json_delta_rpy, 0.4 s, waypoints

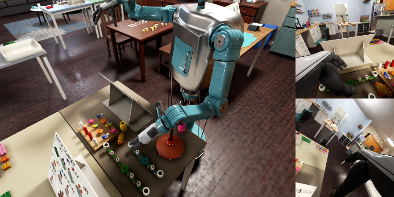R 499 -249 1326, 26 0 -97, 97 0 26, 96, tips 15 -12 123, 21 106 124, 4 106 125. L 524 346 984, 29 -50 -82, -87 -50 0, 62, tips 15 -8 124, 21 -85 125, 4 -85 126. Base. Camera 620 777 1628, -25 -70 -67, -93 36 -3

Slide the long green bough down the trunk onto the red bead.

{"right": {"position": {"x": 0.3, "y": -1.8, "z": -0.3}, "rotation": {"roll": -0.1, "pitch": 0.3, "yaw": 0.3}, "thumb": {"thumb_x": 0.0, "thumb_y": 0.1, "thumb_z": 0.0}}, "left": {"position": {"x": 0.5, "y": -1.2, "z": 0.3}, "rotation": {"roll": 0.0, "pitch": 0.0, "yaw": -0.3}, "grip": 0.65, "thumb": {"thumb_x": 0.1, "thumb_y": 0.2, "thumb_z": 0.0}, "index": {"index_x": 0.0, "index_y": 0.4, "index_z": -0.1}, "middle": {"middle_x": 0.0, "middle_y": 0.3, "middle_z": 0.0}}, "base": {"forward": 18.9, "left": 39.8, "turn_left": -2.5}}
